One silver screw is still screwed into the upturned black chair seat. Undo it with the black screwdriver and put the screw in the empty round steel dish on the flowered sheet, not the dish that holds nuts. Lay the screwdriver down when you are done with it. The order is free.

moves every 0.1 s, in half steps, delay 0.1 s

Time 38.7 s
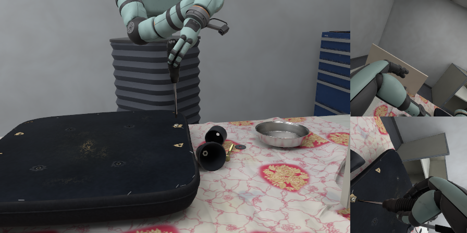C517 R502522453449586510481499402026t512520604i518558605m502559605e472503518 L605441539430530434431497572080t513510603i518411604m503411605e601458650

R498508502
R500506502
R500504502
R500502502
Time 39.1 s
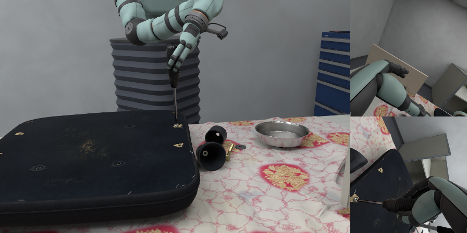C517 R502525453450586509481500402026t512520604i518558605m502559605e471504518 L605441539431530434431497572080t513510603i518411604m503411605e601458650

R498502502
hold
hold
hold
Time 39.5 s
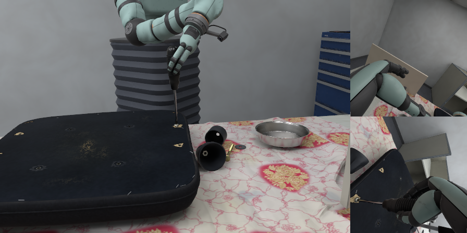C517 R502526453450586509481500402026t512520604i518558605m502559605e471504518 L605441539430530434431497572080t513510603i518411604m503411605e601458650

hold
R500498504498494500500
R500500504498470500500
R497500506500444500500e419508482
R495500510502418498500
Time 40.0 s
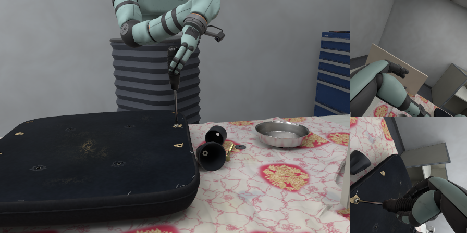C517 R502527453449586500497499400026t512520604i518558605m502559605e467505518 L606442539430529434431497572080t513510603i518411604m503411605e601458650

R493500511502400498500
R491500511502390500500e341444457
R491500511502388500500
R489502511502386500500m502491496
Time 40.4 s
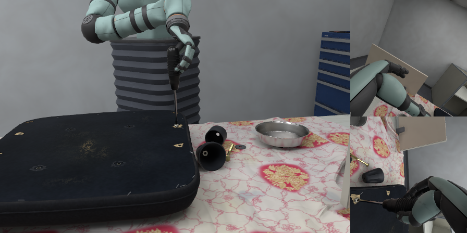C517 R501527454462586466566499425026t512520604i517558605m502559605e437500511 L605441539430530434431497572080t513510603i518411604m503411605e601458650

R489500509502390500500
R489500505504404498500
R492500501504418498500
R490500499502426498500
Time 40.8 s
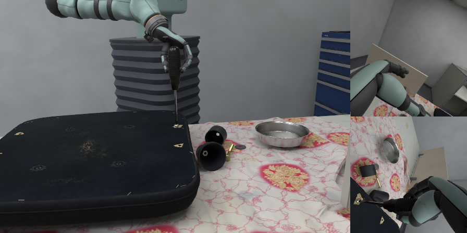C517 R501527456496586450600500492026t511520604i518558605m504559605e414479505 L605441539431530434431497572080t513510603i518411604m503411605e601458650

R486500495500432500500
R489500491500436500500e506508499
R493500493502436500500e517556508
R490500497502424500500t504524492
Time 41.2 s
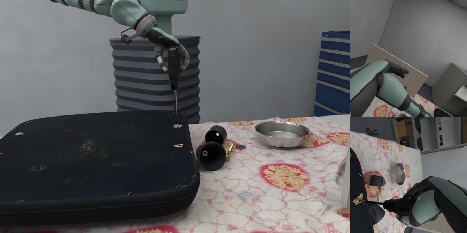C517 R500527455520587454591500541026t511520604i518558605m504559604e412467502 L605442539430530434431497572080t513510603i518411604m503411605e601458650

R490500495502404500500
R495500491502392498500
R497500490502390498500
R499498492500406500500
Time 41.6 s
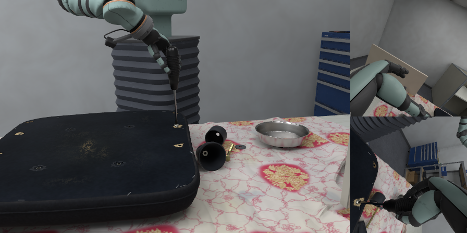C517 R499527454546586480541498591026t512520604i518558605m504559604e426476499 L605441539431530434431497572080t513510603i518411604m503411605e601458650

R500498496498432502500
R500494500498458502500
R500486504500480502500
R498482504500506500500
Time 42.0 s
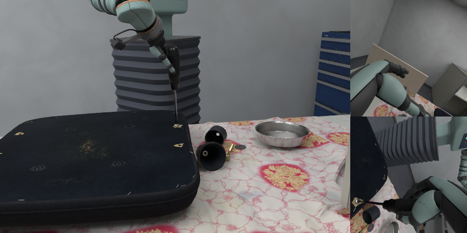C517 R499526453550586502498499600026t512520604i518558605m504559604e449473493 L606442539431530434431497572080t513510603i518411604m503411605e601458650

R497482506500530500500e447514507
R497484510500558500500
R501482512500586500500
R503482512498606500500
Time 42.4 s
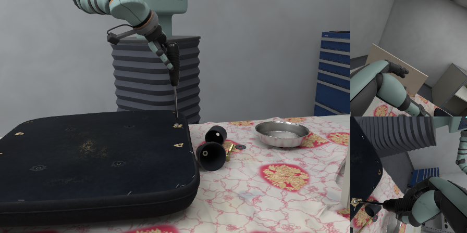C517 R499524454548587487529499596026t512520604i518558605m504559604e437475495 L605441539431530435431497572080t513510603i518411604m503411605e601458650

R505486513498614500500
R509488511498606498500
R509490507498592498500
R509494507498582498500t504524492m500491498e478464500
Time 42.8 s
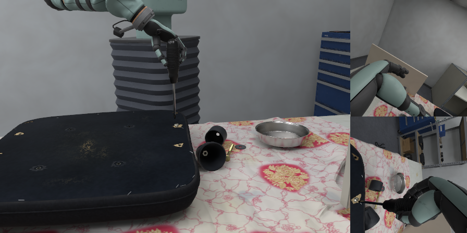C517 R499522455522587456589501546026t512520604i518558605m504559604e413473503 L605441539431530434431497572080t513510603i518411604m503411605e601458650

R513498509500580496500e497534514
R512496505498588496500e521596528
R508492499496598498500e552608525
R509492495496610500500e587602518
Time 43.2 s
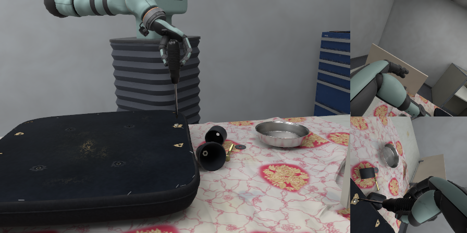C517 R501522455492587451599500484026t514520604i518558605m503559605e412478506 L605441538430530435431497572080t513510603i518411604m503411605e601458650

R509494495498616500500e619596516
R511494493498616500500e645586522
R509494493498616502500
R507494493498614502500
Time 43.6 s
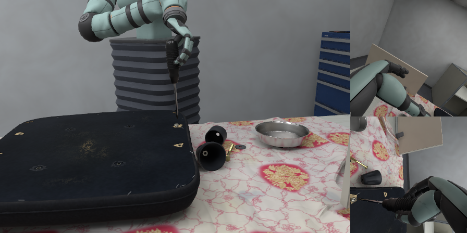C517 R501522454459587474553499415026t514520604i518558605m503558605e435499510 L605441539431530434431497572080t513510603i518411604m503411605e601458650

R504494496498604504500
R502496500500578504500
R502498504500550504500
R500498504500524502500t501525492m500492497
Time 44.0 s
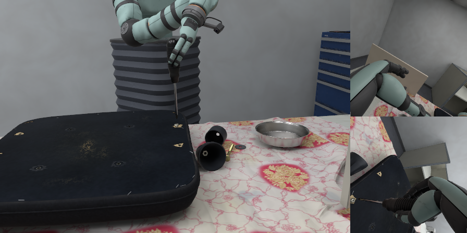C517 R502521453451587506487499401026t514520604i518558605m503558605e467504517 L606442539431530434431497572080t513510603i518411604m503411605e601458650

hold
R498496502
R498496502500498502500
R500498502
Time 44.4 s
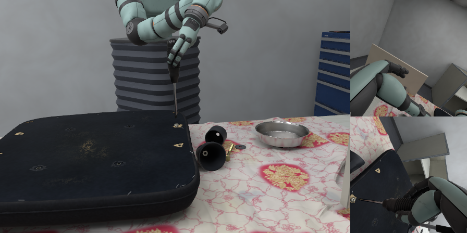C517 R502521453450586509481499402026t514520604i518558605m503558605e472503518 L605441539431530434431497572080t513510603i518411604m503411605e601458650

R500506502504500500500
R500512502506500501500
R500512502
R498508502
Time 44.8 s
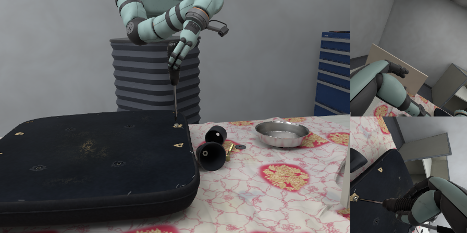C517 R502524453450586511481502402026t514520604i518558605m503558605e472503517 L606441539430530434431497572080t513510603i518411604m503411605e601458650

R498504502t500525492
R498504502
R498504502
hold
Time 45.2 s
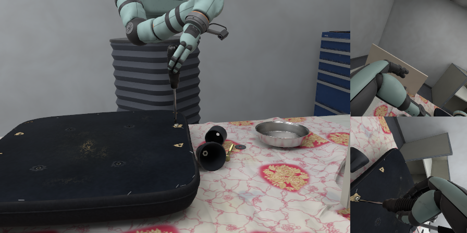C517 R502526453450586511481502402026t512520604i518558605m503559605e471504517 L605441539431530434431497572080t513510603i518411604m503411605e601458650

hold
R500500502
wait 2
R498494502
R498490502
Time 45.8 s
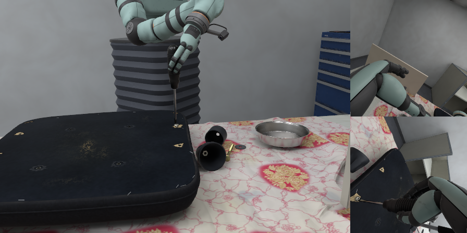C517 R502526453450586511481501402026t512520604i518558605m503559605e471503517 L606441539431530434431497572080t513510603i518411604m503411605e601458650

R500490500
R502494498
R502498500
R500502502
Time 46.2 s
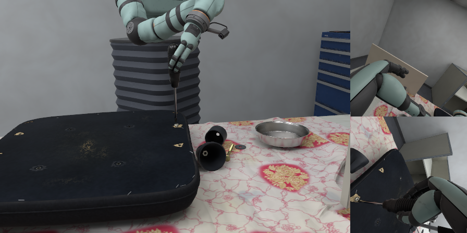C517 R502525453450586511481502402026t512520604i518558605m503559605e472503517 L605441539430530434431497572080t513510603i518411604m503411605e601458650

R498502502e495494493
R498502502t503525492
R498500502
hold
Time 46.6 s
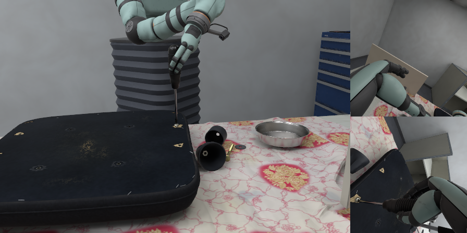C517 R502526453450586511481501402026t511520604i518558605m503559605e471502517 L605441539431530434431497572080t513510603i518411604m503411605e601458650

hold
R498494502
R496490502500500498500
R494482501
R494476503498500498500
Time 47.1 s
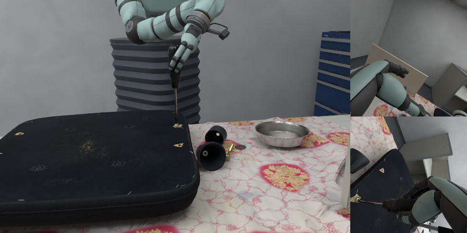C517 R502525453450586511481502402026t512520604i518558605m503559605e471503517 L606442539430530434431497572080t513510603i518411604m503411605e601458650

R495478506
R498484504
R500490502
R500494502
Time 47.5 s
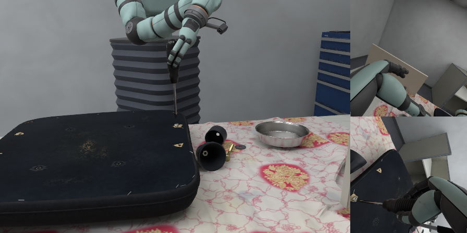C517 R502522453451587510481501402026t512520604i518558605m503559605e472503517 L605441539431530434431497572080t513510603i518411604m503411605e601458650

hold
hold
R498506502498500498500
R498514502496502498500t504525492
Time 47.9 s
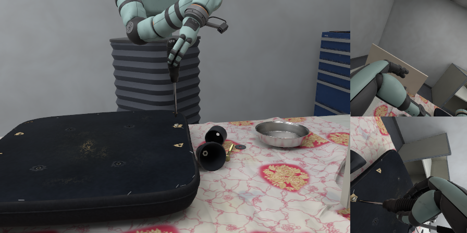C517 R502522453451587510481501402026t512520604i518558605m503559605e472503517 L606441539430530434431497572080t513510603i518411604m503411605e601458650

R498512502496502498500
R500508502
R500506502
R498504502
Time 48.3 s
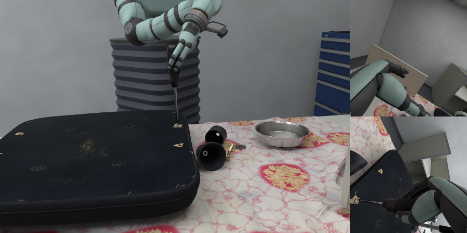C517 R502525453452587509480499402026t513520604i518558605m503559605e470504518 L605441539431530434431497572080t513510603i518411604m503411605e601458650

R498502502
R498502502
hold
hold
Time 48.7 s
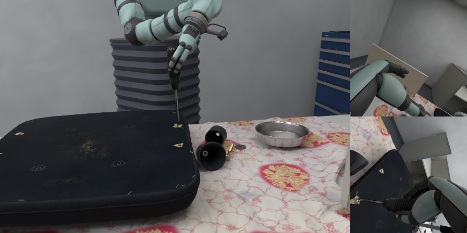C517 R502526453452587509480499402026t513520604i518558605m503559605e470504518 L605441539430530434431497572080t513510603i518411604m503411605e601458650

hold
R500492502
R500486502
R498482502
R498478504
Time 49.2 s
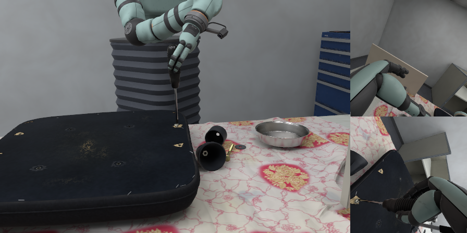C517 R502525453452587509480499402026t513520604i518558605m503559605e470504518 L606441539431530434431497572080t513510603i518411604m503411605e601458650

R498478504
R498484502t501525491
R500490500
hold
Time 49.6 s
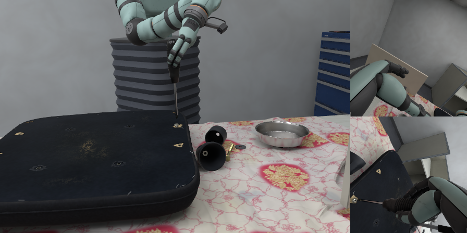C517 R502522453452588509480499402026t513520604i518558605m503559605e471504518 L605441539430530434431497572080t513510603i518411604m503411605e601458650

R498496502
hold
R498498502
R498504502
R498512502502498500500
